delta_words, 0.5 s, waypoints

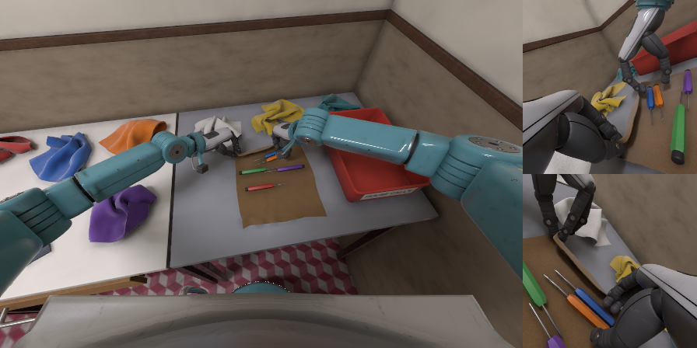R 68 521 428, 4 100 2, -43 0 90, 33, tips 15 23 124, 21 71 125, 4 72 125. L -85 525 425, 39 91 13, -54 34 -77, 0, tips 15 -39 125, 21 -52 126, 5 -49 126. Base. Head 0 57. Camera 555, 0 84 54, 100 0 0

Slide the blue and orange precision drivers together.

R left 2 down 16 away 4 tipaway 0 open 6t500496500i500503500m500501500 Lt501487495i499511496m500505498 B500500500
